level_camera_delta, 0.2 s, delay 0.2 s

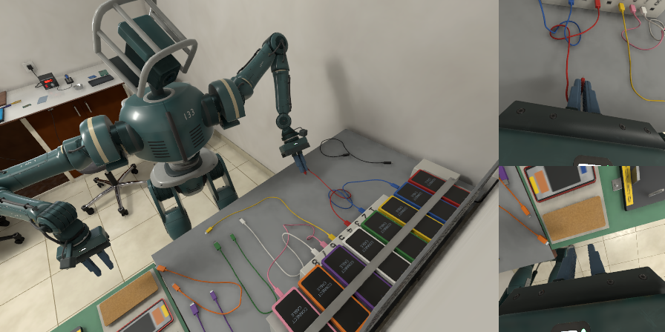R -487 648 337, 11 99 -13, -83 1 -56, 23. L 147 707 748, 31 71 -63, -90 1 -43, 6. Base. Camera 766, -7 66 74, 99 10 0

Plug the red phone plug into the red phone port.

R500500500 L503488500500498499496 B500500500
